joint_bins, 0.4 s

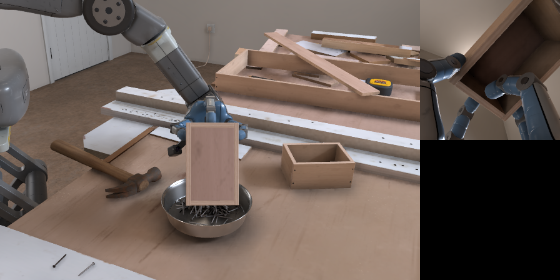R joints 7 93 52 -87 104 54, 403 -273 148, -31 -94 16, 95 -31 0, 71, tips 0 -42 123, 3 0 111, 0 42 123, -24 0 121. Torso joints 272. Camera 175 -863 442, 32 84 -43, 94 -35 2

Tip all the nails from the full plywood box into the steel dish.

128 135 119 124 134 124 114 128 128 128 128 128 128 128 128 128 128 128 128 128
